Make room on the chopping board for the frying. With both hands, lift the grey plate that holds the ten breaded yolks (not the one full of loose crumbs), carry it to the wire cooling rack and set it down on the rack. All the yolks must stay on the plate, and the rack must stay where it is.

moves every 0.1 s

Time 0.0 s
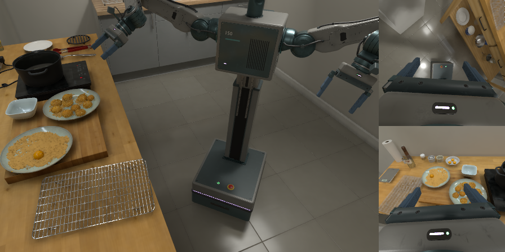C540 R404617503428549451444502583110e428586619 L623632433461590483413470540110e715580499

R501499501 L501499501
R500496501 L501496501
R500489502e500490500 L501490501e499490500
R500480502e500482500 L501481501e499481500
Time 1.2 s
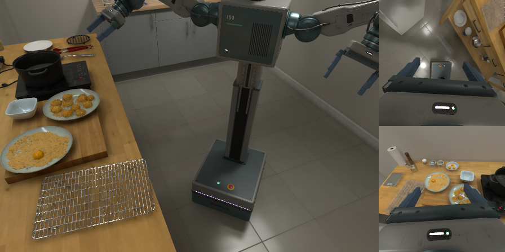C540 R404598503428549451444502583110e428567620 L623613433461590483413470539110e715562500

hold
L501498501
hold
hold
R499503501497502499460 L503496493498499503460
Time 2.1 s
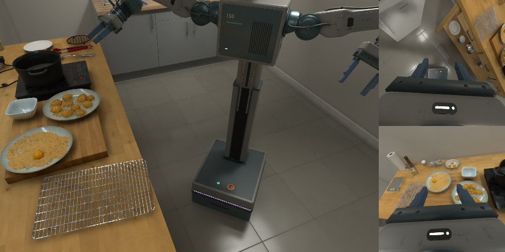C540 R401604503428550452452514586070e425572618 L626610422450584476416461539057e719574496

R488532498486512490460 L518496440493493519460
R488533500486512490460 L517502441494493519473e498563480
R487535502485513489460 L516508441495493520500e493570477
R486538504484514489475 L513515440497492520500e485585473
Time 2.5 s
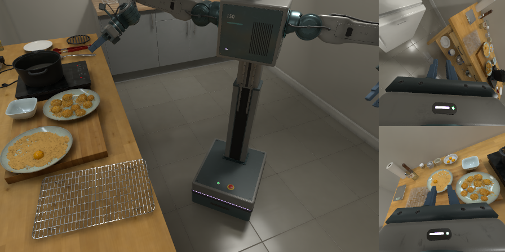C540 R397615502427550453466532588020e422585617 L631611402436570467423446535020e720598489

R487540504484514489500 L508524439499492520500
R489543504484515489500e497542499 L501533440501493520500
R490544504484515489500e498522498 L493541443502494519500
R490545506484516489500e500515500 L484545448504495517500
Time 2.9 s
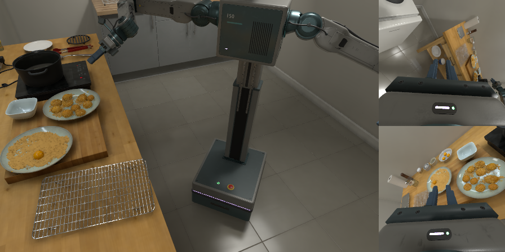C540 R393629502426551456485551585020e420598616 L632622384425555463434431530020e710627479

R490545510484516489500e500511500 L475547454505497515500e441573468
R490545513484517490500e500503501 L467547461506498514500
R491545515484516490500e500495499 L459546466507499513500e436554473
R493546517484517490500e498482496 L453546471507500511500
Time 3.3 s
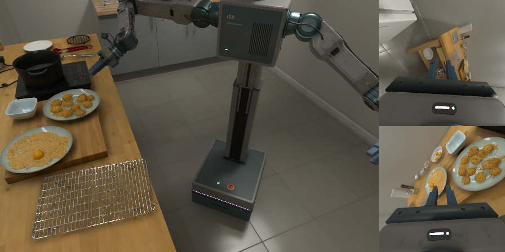C540 R390643505425552460506565575020e420600616 L622637371418545465445419523020e692649470

R494545519483517490500e500501499 L449543476507501510500
R495546521483517491500e503528507 L445542481507503509500
R496547523483517491500 L442539485507503508500
R496547525484518492500 L438536490507504508500
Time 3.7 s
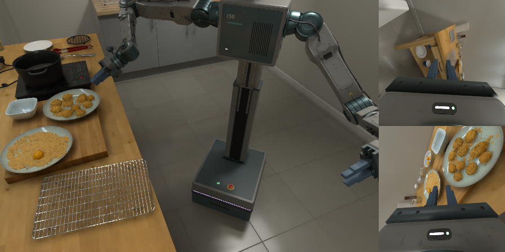C540 R388658511423553465525576559020e421605617 L605650364413540471454413518020e672660463

R498546527484518492500 L435533494507505507500
R500547528484518492500 L434531497508506506500
R501546529484518493500 L433528500507506505500
R503546531484518494500 L433526503507506505500
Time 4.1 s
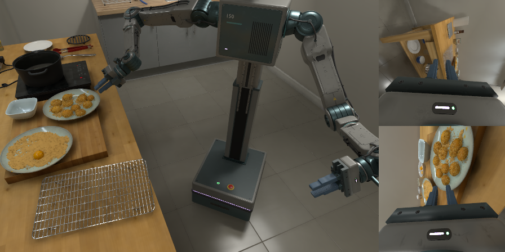C540 R388673519421554471542582539020e425620622 L584660363409536479461409513020e653666459

R504545533484518494500 L431523507506507505500
R505541532486517495500 L436519509506507504500
R505534528488514496500 L447514509505506503500
R505524521492511497500 L463509508
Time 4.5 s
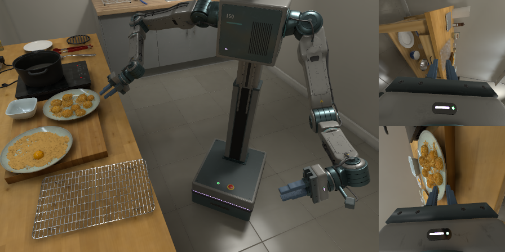C540 R389687528419554477551584518020e430630627 L564667365406533488466406510020e637669458

L480504505
R503504506498503499500
hold
hold
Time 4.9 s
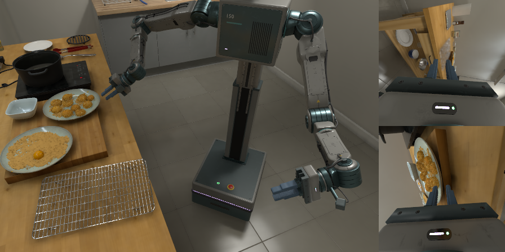C540 R389689530419554478553584514020e432633628 L561668366406532489467406509020e633669458

hold
hold
hold
R501497502
R502496502 L503497502
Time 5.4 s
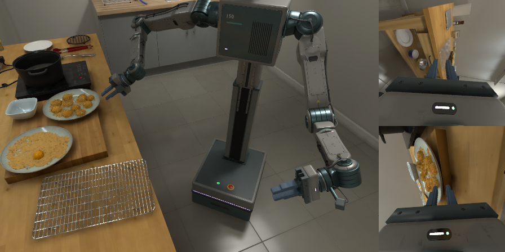C540 R389689530419554478553584514020e431632628 L561667366406532489467406509020e633669458

hold
hold
hold
hold
R499499501500500500497
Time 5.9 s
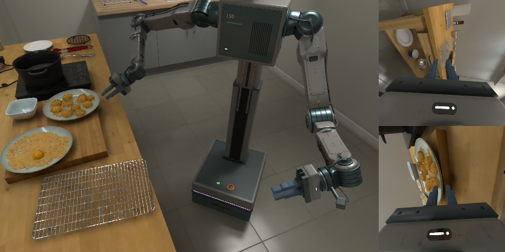C540 R390688530419554478553584514020e431631628 L561667366406532489467406509020e633670458

R496501499 L501499500
R491504497
R485508496
R480511495
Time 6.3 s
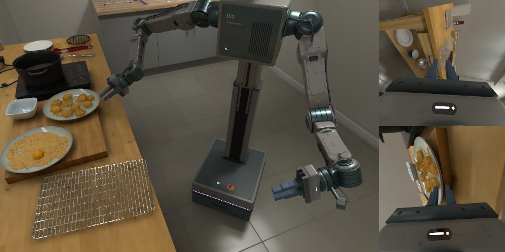C540 R386690529419555478553584514017e433635628 L561667366406532489467406509020e633670458

R478513494
R480513495
R484510496
R490506497
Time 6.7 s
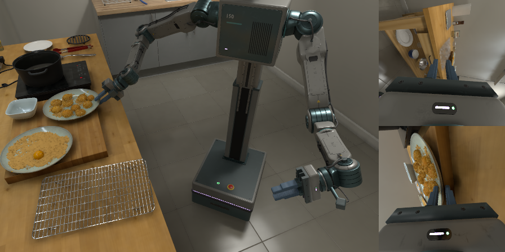C540 R380695527419555478553584514017e436645627 L561667366406532489466406509020e633669458

R496502499
hold
R501499501500500500483
hold
hold
